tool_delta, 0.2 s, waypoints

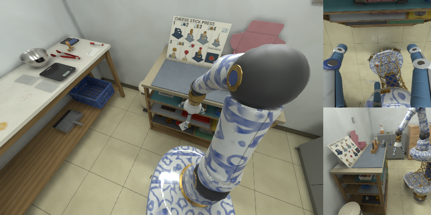R 161 626 383, 2 100 7, 62 4 -78, 142, tips 0 -82 147, 71 41 147, -62 37 148. Base. Camera 1437, 0 82 58, 100 0 0

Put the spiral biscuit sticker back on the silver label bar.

R517503452502502502501t500499500i500500500m500500500 B500500500
